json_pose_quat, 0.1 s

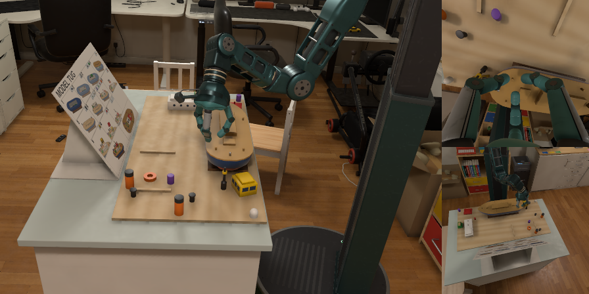R 400 271 133, 1 -3 -100, 5 -100 3, 30, tips 0 -21 152, 18 10 152, -24 14 152. Base. Camera 105 1292 716, 21 -84 -51, -96 -28 6
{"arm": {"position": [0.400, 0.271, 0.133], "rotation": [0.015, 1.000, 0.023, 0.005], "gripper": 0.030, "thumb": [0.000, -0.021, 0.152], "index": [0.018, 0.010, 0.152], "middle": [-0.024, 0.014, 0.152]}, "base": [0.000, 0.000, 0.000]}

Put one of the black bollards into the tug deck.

{"arm": {"position": [0.398, 0.326, 0.121], "rotation": [0.007, 0.997, 0.071, 0.003], "thumb": [0.000, -0.023, 0.152], "index": [0.020, 0.011, 0.153], "middle": [-0.021, 0.012, 0.153]}}
